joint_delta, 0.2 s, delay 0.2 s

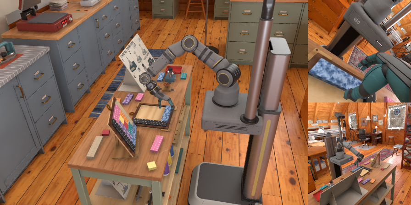R joints 25 53 36 90 -13 84 -150, 394 28 842, -7 1 -100, -96 26 7, 64, tips 12 1 104, 18 77 106, 3 78 106. Torso joints 549. Base. Camera 103 1377 1796, 22 -81 -55, -97 -23 -5

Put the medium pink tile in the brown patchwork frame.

R520483507503607436627501t500500500i500500500m500500500 B500500500
